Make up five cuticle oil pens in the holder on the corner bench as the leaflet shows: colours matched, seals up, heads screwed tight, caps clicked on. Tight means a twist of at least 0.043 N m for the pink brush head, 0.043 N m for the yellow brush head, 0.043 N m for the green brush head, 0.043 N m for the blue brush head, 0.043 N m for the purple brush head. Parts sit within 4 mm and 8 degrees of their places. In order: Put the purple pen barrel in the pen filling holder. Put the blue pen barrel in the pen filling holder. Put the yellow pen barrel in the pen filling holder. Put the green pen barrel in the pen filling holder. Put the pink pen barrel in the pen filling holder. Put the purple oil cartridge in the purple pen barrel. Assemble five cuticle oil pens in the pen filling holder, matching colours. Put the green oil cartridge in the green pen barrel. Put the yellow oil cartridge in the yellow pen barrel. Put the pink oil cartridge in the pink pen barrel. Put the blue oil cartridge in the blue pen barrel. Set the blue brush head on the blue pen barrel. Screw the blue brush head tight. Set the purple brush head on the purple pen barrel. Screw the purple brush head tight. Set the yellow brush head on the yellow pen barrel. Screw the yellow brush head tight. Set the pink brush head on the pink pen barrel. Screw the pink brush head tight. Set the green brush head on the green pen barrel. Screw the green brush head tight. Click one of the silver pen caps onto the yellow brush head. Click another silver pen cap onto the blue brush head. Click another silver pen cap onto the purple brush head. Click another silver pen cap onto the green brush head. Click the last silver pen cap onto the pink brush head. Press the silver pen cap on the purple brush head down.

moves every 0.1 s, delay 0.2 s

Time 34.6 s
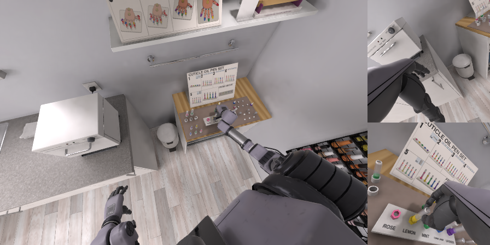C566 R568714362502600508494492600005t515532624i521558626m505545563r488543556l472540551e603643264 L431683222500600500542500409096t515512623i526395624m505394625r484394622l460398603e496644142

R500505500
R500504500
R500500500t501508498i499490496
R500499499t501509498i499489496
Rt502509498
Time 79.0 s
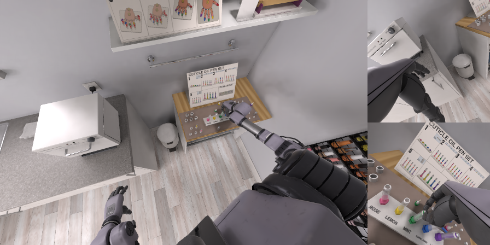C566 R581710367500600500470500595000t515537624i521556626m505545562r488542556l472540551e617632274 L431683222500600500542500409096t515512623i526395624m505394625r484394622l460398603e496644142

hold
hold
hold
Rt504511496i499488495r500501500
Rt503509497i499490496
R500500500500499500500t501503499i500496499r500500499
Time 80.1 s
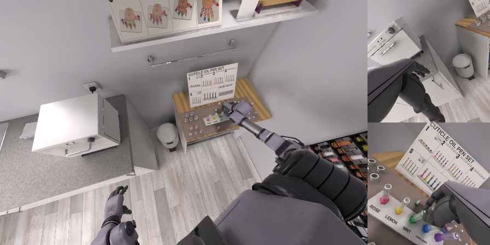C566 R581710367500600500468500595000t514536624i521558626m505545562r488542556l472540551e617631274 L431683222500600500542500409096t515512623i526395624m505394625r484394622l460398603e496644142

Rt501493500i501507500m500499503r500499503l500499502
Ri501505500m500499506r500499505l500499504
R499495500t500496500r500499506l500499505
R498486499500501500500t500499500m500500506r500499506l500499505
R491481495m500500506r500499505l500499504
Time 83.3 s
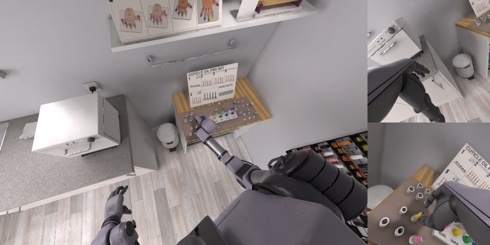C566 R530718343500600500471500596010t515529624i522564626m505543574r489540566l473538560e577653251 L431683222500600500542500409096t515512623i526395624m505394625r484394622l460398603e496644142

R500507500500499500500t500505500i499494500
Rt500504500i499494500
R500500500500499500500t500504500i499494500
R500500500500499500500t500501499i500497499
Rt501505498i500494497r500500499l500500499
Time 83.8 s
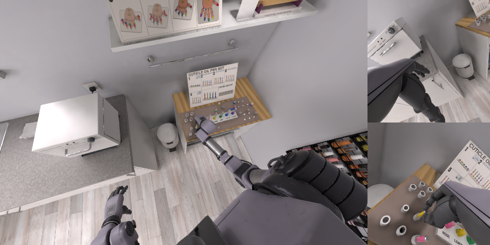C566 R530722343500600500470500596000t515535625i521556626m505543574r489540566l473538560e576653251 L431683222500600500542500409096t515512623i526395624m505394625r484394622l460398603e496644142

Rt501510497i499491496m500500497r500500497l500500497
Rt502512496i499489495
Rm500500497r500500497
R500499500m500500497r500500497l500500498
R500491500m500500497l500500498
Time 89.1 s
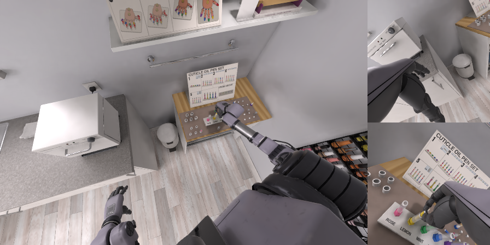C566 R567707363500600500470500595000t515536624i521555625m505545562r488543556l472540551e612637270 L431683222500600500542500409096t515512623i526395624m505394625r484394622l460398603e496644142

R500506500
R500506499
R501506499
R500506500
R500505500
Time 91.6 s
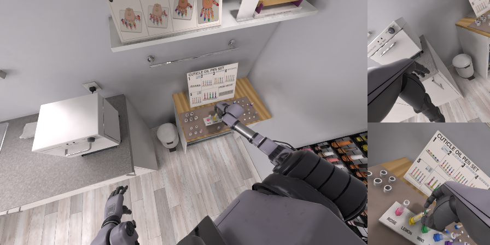C567 R563702359500600501470499595010t515529624i522564625m505543572r489541564l473538558e608632266 L427678220500600500541500409096t515512623i526395624m505394625r484394622l460398603e490640140

R464506465500501500500
R465510465
R465513466
R467515469
R472516473
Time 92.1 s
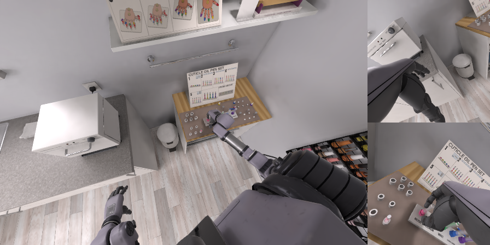C566 R550708345500600500470500596009t515529624i522564625m505543574r489540566l473538559e602645255 L432683222500600500542500409096t515512623i526395624m505394625r484394622l460398603e496644142

R480517479500501500500
R487516487
R494510495
hold
hold
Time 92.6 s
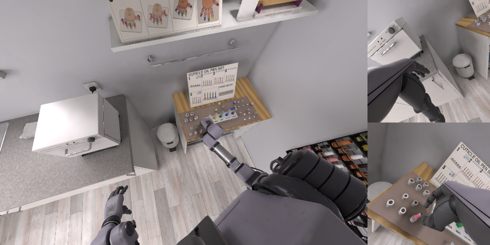C567 R535712331500600500472500596009t515529624i522564625m505543574r489540566l473538559e582646239 L426678220500600500541500409096t515512623i526395624m505394625r484394622l460398603e490640140

hold
R501506500
R501511500t500501500i500499500
R500513500t500505500i500496500
R499510501
R500506501500499500500t500504500i500496500
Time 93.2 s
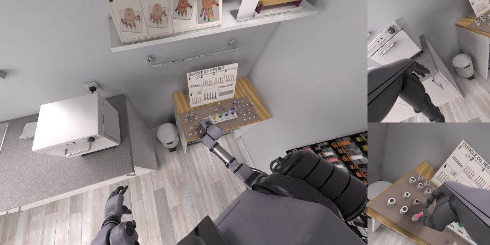C566 R539719333500600500471500596009t515530624i522564625m505543574r489540566l473538559e586651242 L431683222500600500542500409096t515512623i526395624m505394625r484394622l460398603e496644142

Rt500504500i500495500
R501500500500499500500t500504500
Rt500504500i500495500
R500500499500499500500t500501499i500498499
Rt501505498i500494497m500500499r500500499l500500499
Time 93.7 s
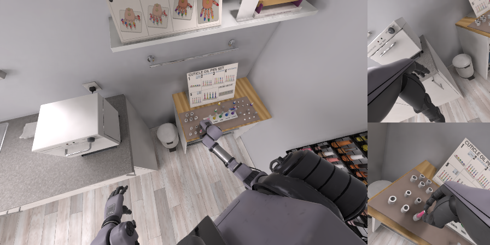C566 R538722334500600500470500595000t515536624i521558626m505543574r489540566l473538559e585651243 L431683222500600500542500409096t515512623i526395624m505394625r484394622l460398603e496644142

R500501500t501510496i499490495m500500497r500500497l500500497
Rt501511496i499490496
R500498500t502511497m500500497r500500497
R500491500t503510497m500500497r500500497l500500498
R501483501m500500497l500500498
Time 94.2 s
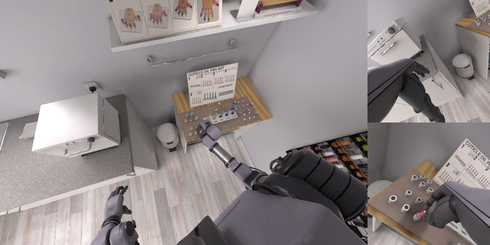C566 R538722334500600500469500595000t514537624i521556625m505543572r489540563l473538557e585651243 L431683222500600500542500409096t515512623i526395624m505394625r484394622l460398603e496644142

R504474507m500500497r500500497l500500498
R508468514m500500497l500501498
R514466522m500500497r500501497l500501498
R518468528
R520469532m500501497r500501498l500501498
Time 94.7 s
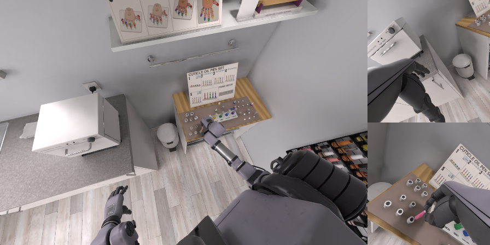C567 R536707334500600501470499596000t514537624i521556625m505543567r489540559l473538554e585645241 L426678220500600500541500409096t515512623i526395624m505394625r484394622l460398603e490640140

R519471533
R519476531
R518482529m500501499r500501499l500501499
R514492521
R509500514
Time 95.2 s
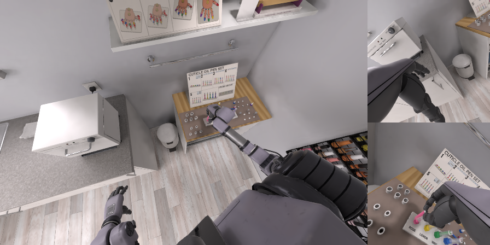C566 R550696352500600500469500595000t514537624i521556625m505544563r488542557l472539551e605643262 L431683222500600500542500409096t515512623i526395624m505394625r484394622l460398603e496644142

R504503506
hold
hold
hold
hold
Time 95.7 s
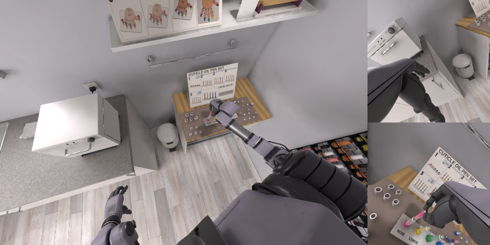C566 R554695359500600500469500595000t514537624i521556625m505545563r488543556l472540551e608639269 L431683222500600500542500409096t515512623i526395624m505394625r484394622l460398603e496644142

R500501500
R500503500
R500504500t504510497i499490496
R500505500
R500506500
R500506500
R500506499
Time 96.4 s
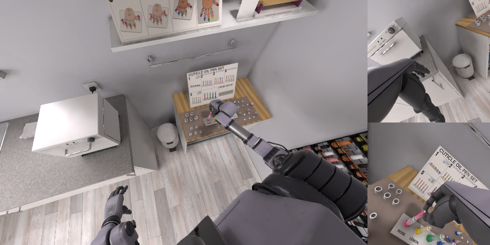C566 R554696359500600500469500595000t515537624i521556625m505545563r488543556l472540551e607640268 L431683222500600500542500409096t515512623i526395624m505394625r484394622l460398603e496644142

R500506499
R500506499
R500505500
R500505500
R500506500
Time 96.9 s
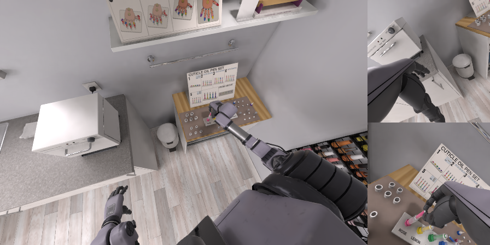C566 R554700359500600500469500595000t515537624i521556625m505545563r488543556l472540551e606641267 L431683222500600500542500409096t515512623i526395624m505394625r484394622l460398603e496644142

R500506500
R500505500
R500505500
R500506500
R500506500
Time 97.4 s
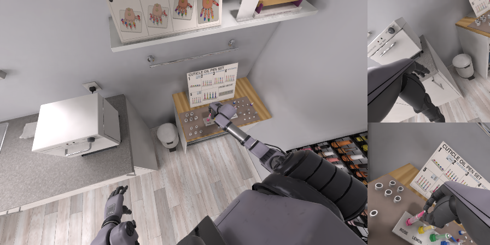C566 R554703359500600500469500595000t515537624i521556625m505545563r488543556l472540551e604642267 L431683222500600500542500409096t515512623i526395624m505394625r484394622l460398603e496644142

R500505500
R500506500
R500506500
R500506499
R500506499
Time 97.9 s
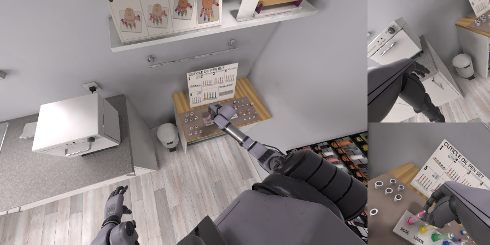C566 R554706359500600500469500595000t515537624i521556625m505545563r488543556l472540551e602643266 L431683222500600500542500409096t515512623i526395624m505394625r484394622l460398603e496644142

R500506499
R500505500
R501505500
R500506500
R500506500
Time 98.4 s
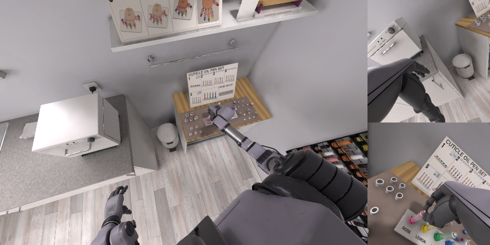C567 R551704355500600500470500596000t515537624i521556625m505545563r488543556l472540551e596640262 L427678220500600500541500409096t515512623i526395624m505394625r484394622l460398603e490640140

hold
hold
R500500499
hold
hold
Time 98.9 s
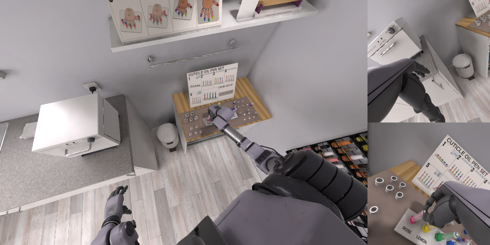C566 R554711359500600500469500595000t515537624i521556625m505545563r488543556l472540551e600645265 L431683222500600500542500409096t515512623i526395624m505394625r484394622l460398603e496644142

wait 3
R500500500500499500500t501505498i499495498
Rt500501500i500499500
R500500500500499500500t500499500i500501500
hold
Rt500499500i500501500
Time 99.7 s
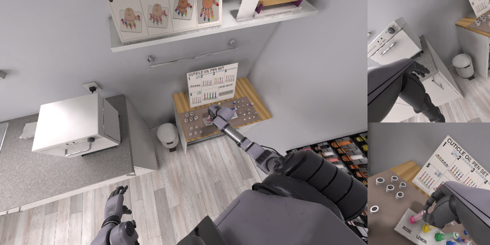C566 R554710359500600500468500595000t515536624i521557625m505545563r488543556l472540551e600644265 L431683222500600500542500409096t515512623i526395624m505394625r484394622l460398603e496644142

Ri500501500
Rt500495500i500505500
hold
R500496500i500503500m500499503r500499502l500499502
R500487500500501500500i500501500m500499506r500499505l501498505
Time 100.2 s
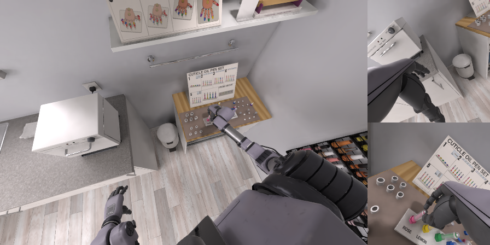C566 R554710359500600500468500595005t515533624i522561625m505545563r488543556l472540551e600644265 L431683222500600500542500409096t515512623i526395624m505394625r484394622l460398603e496644142

R501476500i500501500r500499505l501498506
R501467500500501500500t500499500m500500506r500499506l500499505
R500461500m500500505r500499505l500500504
R500460500m500499505r500499504
R500464500499500500500
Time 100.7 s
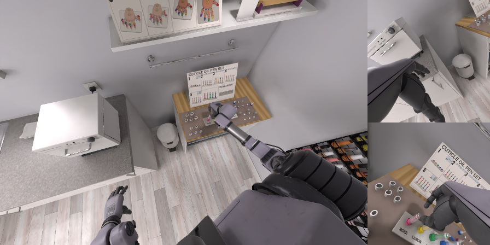C566 R554699358500600501469499595009t514530624i522563625m505544570r489541562l473538557e605642266 L431683222500600500542500409096t515512623i526395624m505394625r484394622l460398603e496644142

R500473500r500500501
R499482500r500500501
R499492500
hold
hold
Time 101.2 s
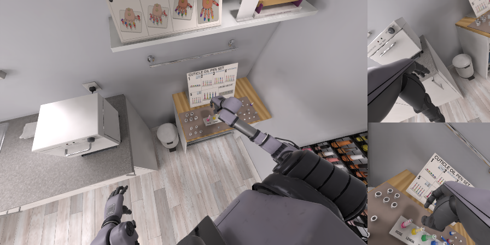C566 R554684358500600500470500595009t514530624i522563625m505543574r489540566l473538559e614635272 L431683222500600500542500409096t515512623i526395624m505394625r484394622l460398603e496644142

hold
Rt500496501i500506502
Rt500484503i502518503
Rt500470501i503531501
Rt501466498i503533497
Rt501473496i503523496
hold
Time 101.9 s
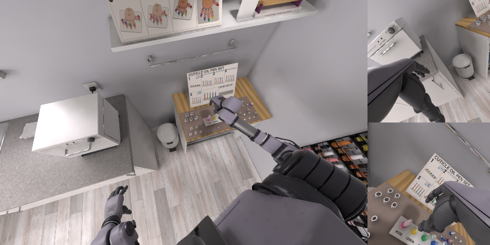C566 R554684358500600500469500595042t514508626i524588628m505543574r489540566l473538559e614634272 L431683222500600500542500409096t515512623i526395624m505394625r484394622l460398603e496644142

hold
Ri500501500
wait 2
B502497501
B507489506
B515476512
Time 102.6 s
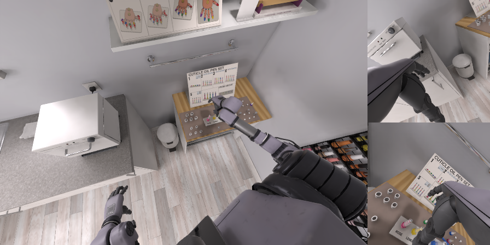C566 R554684358500600500469500595072t515488623i526605624m505543574r489540566l473538559e614634272 L431683222500600500542500409096t515512623i526395624m505394625r484394622l460398603e496644142

B522464519
B528455523
R501499502 B531451526
B533450526
B529455524
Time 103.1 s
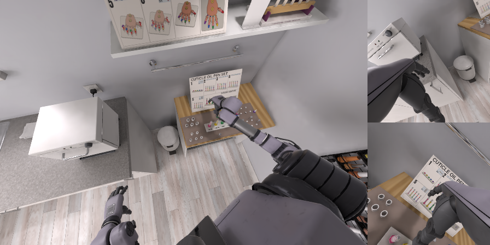C567 R550683360500600500470500595072t515488623i526605624m505543574r489540566l473538559e609634273 L426682224500600500541500409096t515512623i526395624m505394625r484394622l460398603e490643144

B524463520
B516474514
B508487507
hold
hold
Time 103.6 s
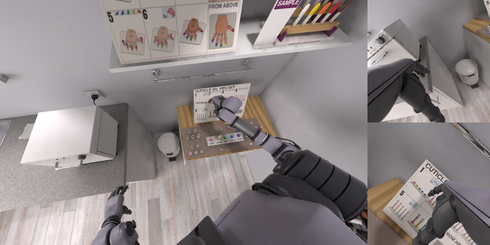C566 R549681360500600500470500596072t515488623i526605624m505543574r489540566l473538559e609632273 L425680225500600500541500409096t515512623i526395624m505394625r484394622l460398603e489642144

hold
hold
hold
hold
hold
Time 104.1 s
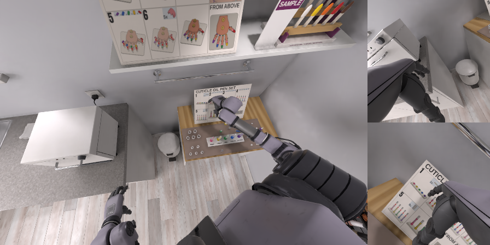C566 R549682359500600500471500596072t515488623i526605624m505543574r489540566l473538559e609632272 L425680224500600500541500409096t515512623i526395624m505394625r484394622l460398603e489641143

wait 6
R508504497500496500500t500509502i499493501
R517509494500492500500t500511502i499491501
R528514490500488500500i499492501
R534518487500484500500t500506500i500494500
R538520486500482500500t500501500i500498500
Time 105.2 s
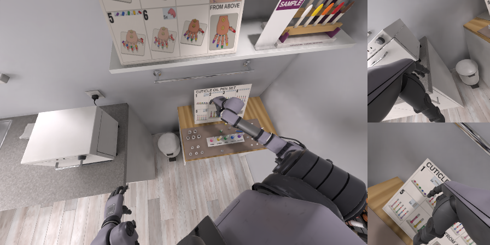C566 R555687357500600500466500594061t515494624i525598626m505543574r489540566l473538559e615632271 L427684223500600500540500409096t515512623i526395624m505394625r484394622l460398603e490646143

R539521485500482500500t500505501i500494501m500500499r500500499l500500499
R539522485500481501500t500501500i500499500m500500501r500499500l500500501
R539522485499481501500t500504500i500496500m500501500r500500499l500499500
R534519488499484500500t500507500i500493500m500500498r500500498l500500498
R529517490500487500500t499499500i500501500m500501500r500500501l500499500
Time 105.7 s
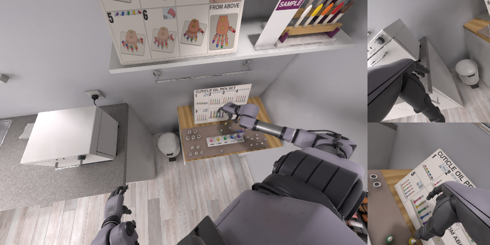C566 R574698349500600500437500578051t515501625i524591626m505543574r489540566l473538559e632610274 L427684223500600500540500409096t515512623i526395624m505394625r484394622l460398603e490645143

R525515491500488500500m500500501r500500501l500500501
R523514491500489500500
R521512493499490499500
R519511492499491499500
R518511492499490500500
